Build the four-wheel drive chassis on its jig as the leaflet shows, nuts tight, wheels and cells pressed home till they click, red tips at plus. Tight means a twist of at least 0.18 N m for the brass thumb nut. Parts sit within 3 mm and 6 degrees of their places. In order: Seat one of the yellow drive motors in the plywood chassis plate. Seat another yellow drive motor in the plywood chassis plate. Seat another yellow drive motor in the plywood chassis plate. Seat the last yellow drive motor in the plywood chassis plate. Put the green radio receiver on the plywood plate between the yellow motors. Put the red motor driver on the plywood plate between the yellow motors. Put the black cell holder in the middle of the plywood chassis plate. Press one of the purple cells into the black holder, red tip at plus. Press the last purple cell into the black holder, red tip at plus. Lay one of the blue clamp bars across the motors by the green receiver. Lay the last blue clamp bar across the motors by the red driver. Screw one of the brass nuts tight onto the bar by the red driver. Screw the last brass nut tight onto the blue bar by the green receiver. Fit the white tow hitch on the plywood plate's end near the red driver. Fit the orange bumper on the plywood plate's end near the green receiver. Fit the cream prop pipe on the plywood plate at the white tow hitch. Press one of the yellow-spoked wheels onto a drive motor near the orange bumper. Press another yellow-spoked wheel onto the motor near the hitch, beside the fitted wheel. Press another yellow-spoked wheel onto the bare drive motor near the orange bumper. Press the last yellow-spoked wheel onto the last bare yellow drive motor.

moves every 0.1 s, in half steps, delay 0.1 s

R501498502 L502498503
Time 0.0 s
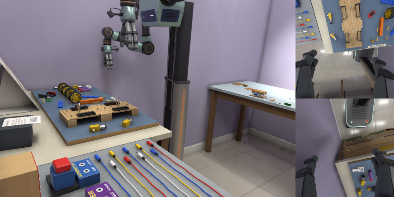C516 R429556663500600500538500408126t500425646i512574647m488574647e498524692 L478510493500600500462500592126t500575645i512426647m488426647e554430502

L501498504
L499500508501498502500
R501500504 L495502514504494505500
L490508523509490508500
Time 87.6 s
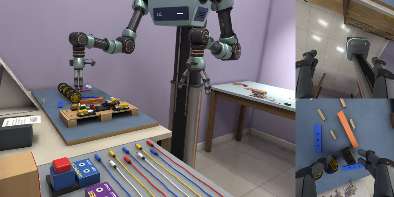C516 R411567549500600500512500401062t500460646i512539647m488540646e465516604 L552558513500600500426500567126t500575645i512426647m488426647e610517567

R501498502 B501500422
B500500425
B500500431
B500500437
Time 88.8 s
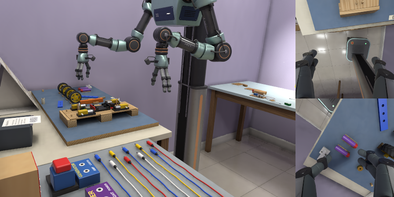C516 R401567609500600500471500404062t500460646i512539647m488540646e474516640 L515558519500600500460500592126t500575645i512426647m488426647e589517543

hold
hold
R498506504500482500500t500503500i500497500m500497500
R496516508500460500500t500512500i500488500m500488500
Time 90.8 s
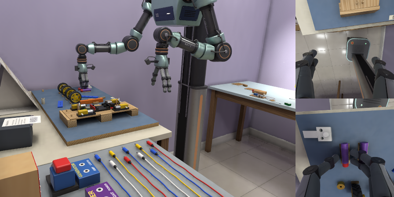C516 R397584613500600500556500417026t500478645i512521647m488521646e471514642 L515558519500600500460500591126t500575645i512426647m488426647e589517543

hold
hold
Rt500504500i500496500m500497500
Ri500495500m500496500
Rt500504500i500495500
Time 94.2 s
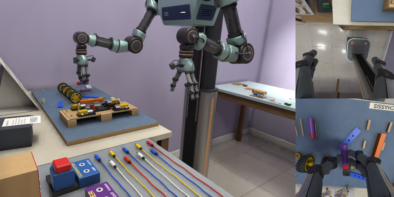C516 R411566563500600501568500427011t500486645i512514647m488514646e479514605 L543558489500600500446500584126t500575645i512426647m488426647e612517525

B497558548
B498549541
B498539533
B499529524
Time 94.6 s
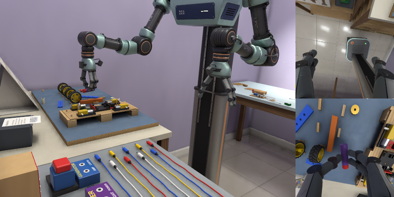C516 R430565523500600501578501437011t500486645i512514647m488514646e491514574 L571558468500600500434499575126t500575645i512426647m488426647e633517514

B500514512
hold
hold
hold
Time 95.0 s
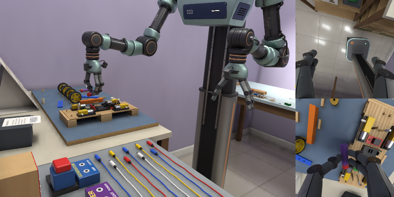C516 R437565511500600501581501441011t500486645i512514647m488514646e495514565 L581558462500600500431500572126t500575645i512426647m488426647e640517512

hold
hold
hold
hold
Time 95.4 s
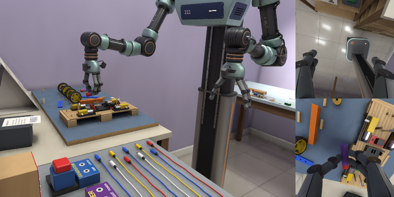C516 R436566512500600500581500441011t500486645i512514647m488514646e495514565 L579557463500600500431500572126t500575645i512426647m488426647e640517511

hold
hold
hold
R518500477493512500500
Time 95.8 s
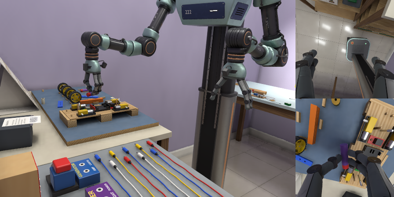C516 R437566512500600500581500441011t500486645i512514647m488514646e495514565 L580558463500600500431500572126t500575645i512426647m488426647e641517511

R537500450486526498500
R555502426479538496500
R559504416475542494500i500490497m500491497
R548510431481534494500
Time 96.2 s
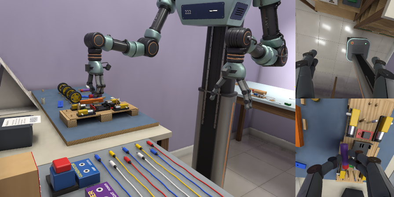C516 R443566502501600491570493429011t500486645i512514647m488514646e500516562 L580558463500600500431500572126t500575645i512426647m488426647e640517511

R534516455486524495500
R517512480492512496500
hold
hold
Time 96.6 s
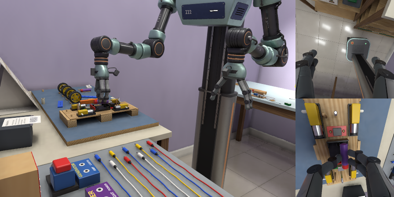C516 R451569491502598481555483418011t500485645i512514647m488514646e506516558 L580558463500600500431500572126t500575645i512426647m488426647e640517511

hold
R503500500
R503502500
R503504500
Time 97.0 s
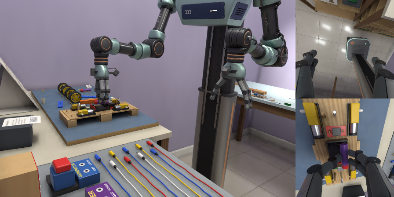C516 R450569491502598480555482418011t500485645i512514647m488514646e506516558 L580558463500600500431500572126t500575645i512426647m488426647e640517511

R502506503
R502506503
R504504505502500499500
R502502503
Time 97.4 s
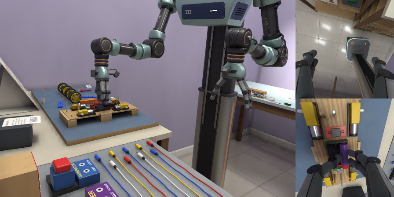C516 R451571491502598480555482418011t500485645i512514647m488514646e506517558 L580558463500600500431500572126t500575645i512426647m488426647e640517511

R500504500502500496500
R499504498506500491500
R496504498509500488500
R497502500507500492500
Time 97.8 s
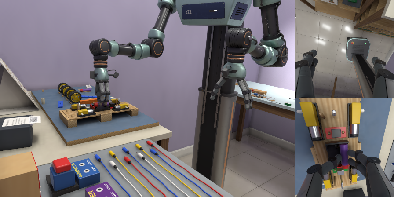C516 R451572491506598483554482418011t500485645i512514647m488514646e504515557 L580558463500600500431500572126t500575645i512426647m488426647e640517511

hold
hold
hold
hold
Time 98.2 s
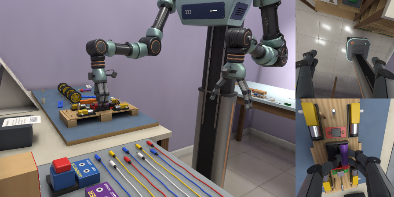C516 R451573491509599486554483417011t500485645i512514647m488514646e502514555 L580558463500600500431500572126t500575645i512426647m488426647e640517511

R501508502500500497500t500513495i500488495m500490496
R501516502502500496500t500521490i500482492m500483493
R500520503502500496500t500524487i500479490m500480491
R500522503t500525487i500479490m500480491
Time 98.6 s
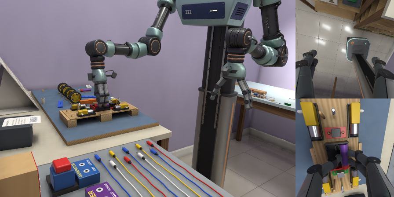C516 R451573491511598486554483417011t500486645i512513647m488514646e501513554 L580558463500600500431500572126t500575645i512426647m488426647e640517511

R501518502
R502514503
R502508503
R502502503
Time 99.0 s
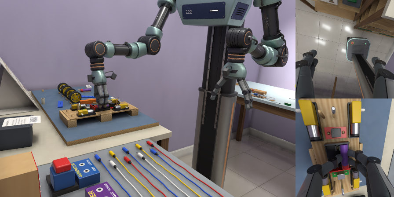C516 R451575491511598486553482417010t500486645i512513646m488513645e500513554 L580558463500600500431500572126t500575645i512426647m488426647e640517511

hold
R502502503
hold
hold
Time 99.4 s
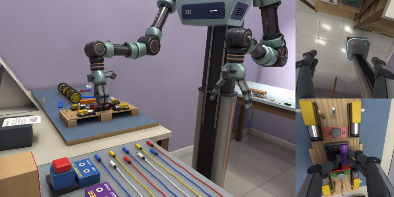C516 R451574491512598487553483417010t500486645i512513646m488513645e500513554 L580558463500600500431500572126t500575645i512426647m488426647e640517511

R501500502t500519491i500484493m500485493
R501496502t500507497i500494498m500495498
Rt500499500i500501500m500501500
Rt500498500i500502500m500502500
R501496502i500502500m500502500
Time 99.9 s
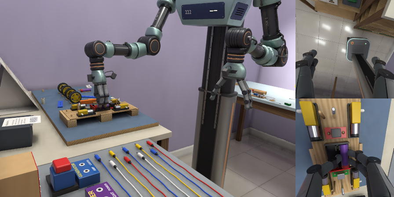C516 R451574491512598487553483417012t500485645i512514647m488514646e500513554 L580558463500600500431500572126t500575645i512426647m488426647e640517511

R501494502
R501478502500500503500
R500464507498500504500m500499500
R492464529498500504500t500499500i500502500m500500501
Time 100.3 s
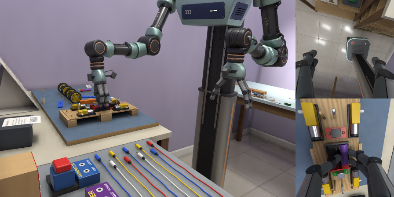C516 R450573491511598487553483417015t500484645i512516647m488516646e501513554 L580558463500600500431500572126t500575645i512426647m488426647e640517511

R479476558500500503500m500501501
R468488584502500503500t500498501
R462498599504500502500m500501500
R458504601504500502500
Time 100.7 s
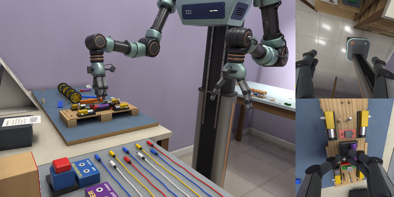C516 R446567501508599487554484417017t500483645i512518647m488517647e499516563 L580558463500600500431500572126t500575645i512426647m488426647e641517511

R458504604504500502500
R460502600504500502500
R462502599504500502500
R462502599504500502500
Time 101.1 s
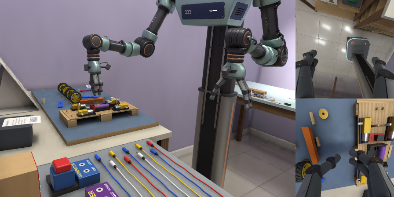C516 R437568523507599489554487417019t500481646i512518647m488517647e493516581 L580558463500600500431500572126t500575645i512426647m488426647e640517511

R461502602504500502500
R460502603504498502500
R461504602502498503500
R462504599502500503500
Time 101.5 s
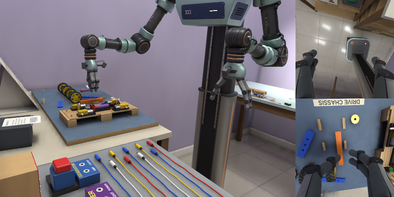C516 R428569544505600492555491417019t500481646i512518647m488517647e487511598 L580558463500600500431500572126t500575645i512426647m488426647e640517511

R461502602505500504500
R461502602505500504500
R461502602504500502500
R462502599504500502500
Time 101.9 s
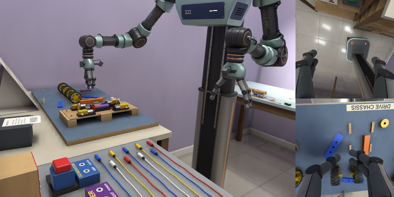C516 R419570565503600495555494417019t500481646i512518647m488517647e483503613 L580557463500600500431500572126t500575645i512426647m488426647e640517511

R460500600504500505500
R462502599504500505500
R463502600
R465508596504500502500
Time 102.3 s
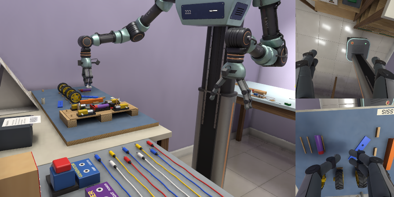C516 R410571586501600497555497417019t500481646i512518647m488517647e479495622 L579557463500600500431500572126t500575645i512426647m488426647e640517511

R470514583
R482526549502500503500
R494534519
R501524502
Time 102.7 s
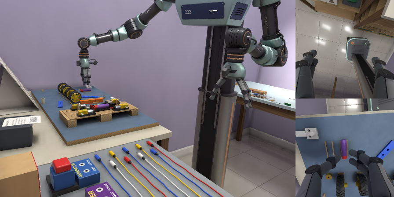C516 R403575603500600499555499417019t500481646i512518647m488517647e476492622 L579557463500600500431500572126t500575645i512426647m488426647e640517511

hold
hold
R504498499
hold
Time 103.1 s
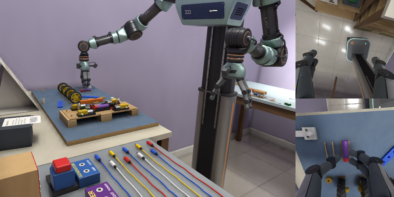C516 R403578603500600499555500417019t500481646i512518647m488517647e477493620 L579558463500600500431500572126t500575645i512426647m488426647e640517511

hold
hold
R505496496
hold
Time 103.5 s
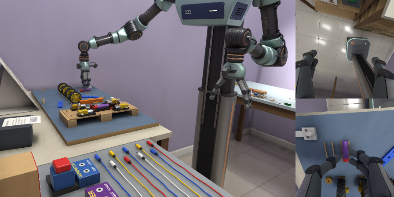C516 R403579603500600500555500417019t500481646i512518647m488517647e477493620 L579557463500600500431500572126t500575645i512426647m488426647e640517511

hold
hold
R506512501502498499500t500497500i500503500m500503500
R507528502
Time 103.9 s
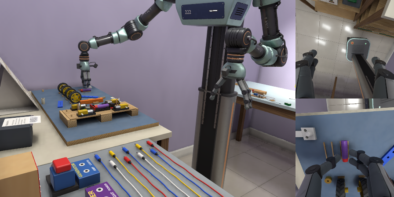C516 R403579603500600500555500417019t500481646i512518647m488517647e477493620 L579557463500600500431500572126t500575645i512426647m488426647e640517511

R506530501
R503522500
R503512500
hold
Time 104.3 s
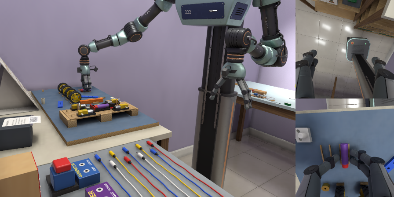C516 R404585603501600500556500417025t500479646i512521647m488520647e476496616 L579557463500600500431500572126t500575645i512426647m488426647e640517511

hold
hold
Rt500506500i500494500m500495500
hold
Rt500506500i500494500m500495500
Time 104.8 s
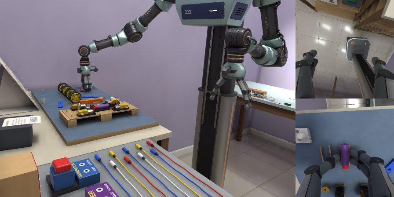C516 R404585603500600500556500417020t500481646i512518647m488518647e477496616 L579557463500600500431500572126t500575645i512426647m488426647e640517511

Rt500506500i500494500m500495500
Rt500502500i500498500m500499500
Rt500506497i500495498m500496498
Rt500510495i500492496m500493497
Rt500513494i500490495m500491496
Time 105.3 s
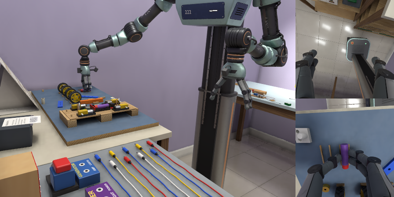C516 R404585603500600500556500417014t500484646i512515648m488516647e476496616 L580558463500600500431500572126t500575645i512426647m488426647e640517511

R502496499
R502492499i500490496m500491497
R503484500
R503474500i500490497
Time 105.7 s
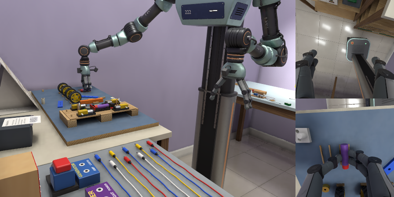C516 R404585603500600500556500417012t500485645i512515646m488515646e476496616 L579557463500600500431500572126t500575645i512426647m488426647e640517511

R507460490
R514446472498500501500
R525446446497500500500
R537466420494500499500
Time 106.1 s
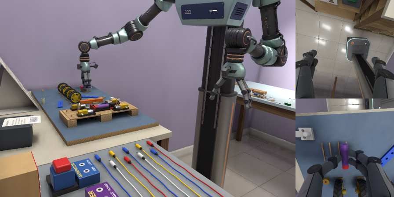C516 R405577601500600500556500417012t500485645i512515647m488515646e478493621 L579557463500600500431500572126t500575645i512426647m488426647e640517511

R543484400494500499500
R545490396494498499500
R543490398493498498500
R542490399493500498500
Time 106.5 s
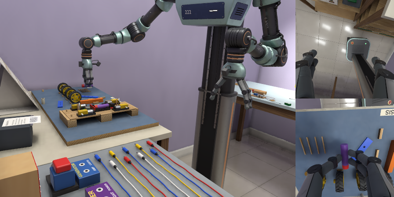C516 R413573581500600497556497417012t500485645i512515647m488515646e481497621 L580557463500600500431500572126t500575645i512426647m488426647e640517511

R543490398493500500500
R545490396493500500500
R543490400494500499500
R543490398494500499500
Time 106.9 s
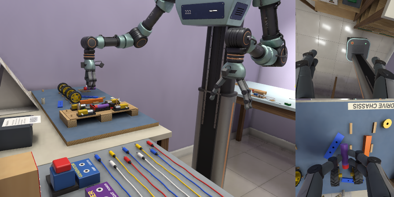C516 R422571560501600492556493418011t500486645i512514647m488514646e485505612 L579557463500600500431500572126t500575645i512426647m488426647e640517511

R543490398494500499500
R543490400494500499500
R542490399494500499500
R541490402494500499500
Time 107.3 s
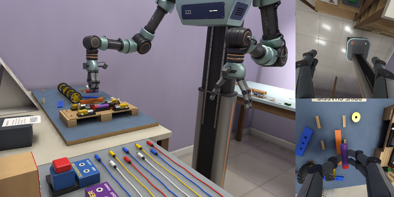C516 R431570538501599488556489418011t500486645i512514647m488514646e490513597 L579558463500600500431500572126t500575645i512426647m488426647e640517511

R543490398494498499500
R543490398493498500500
R543490400493500500500
R543490400
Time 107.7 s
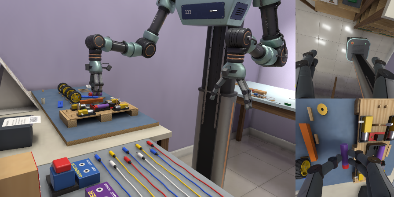C516 R439568516502599484557486419011t500486645i512514647m488514646e497517579 L580558463500600500431500572126t500575645i512426647m488426647e640517511

R536496415496500501500
R527508440
R516514471497500500500
R506506491
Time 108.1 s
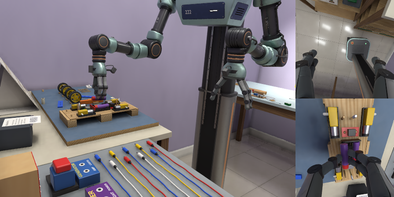C516 R447568499502598481557484419011t500486645i512514647m488514646e503517564 L580558463500600500431500572126t500575645i512426647m488426647e640517511

hold
hold
hold
hold
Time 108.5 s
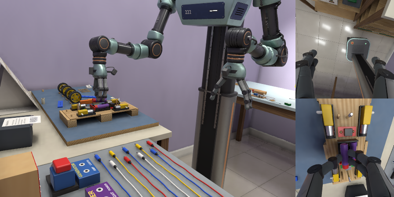C516 R447569497502598480557483419011t500486645i512514647m488514646e504517563 L580558463500600500431500572126t500575645i512426647m488426647e640517511

hold
R500500503
hold
hold
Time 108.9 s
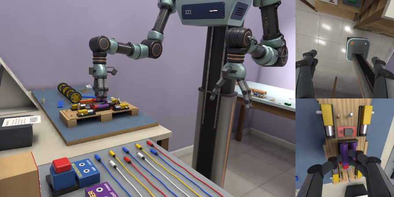C516 R447569497502598480557483419011t500486645i512514647m488514646e504517564 L580558463500600500431500572126t500575645i512426647m488426647e640517511

hold
R497500500498502501500
R496502498498504501500
R497504500
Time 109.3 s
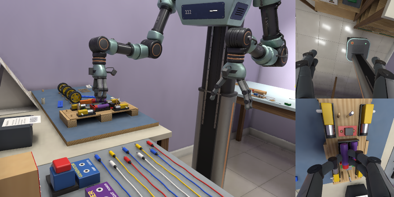C516 R447570497502598480556482419011t500486645i512514647m488514646e503517564 L580558463500600500431500572126t500575645i512426647m488426647e640517511

R501506502
R504506505
R505506504
R502504503502500499500
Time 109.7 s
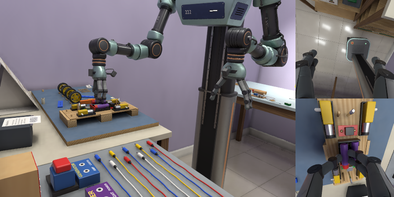C516 R447571497501598480555482419011t500486645i512514647m488514646e503517564 L580558463500600500431500572126t500575645i512426647m488426647e640517511

R501504502502500496500
R497504500506500491500
R496504498509500488500
hold
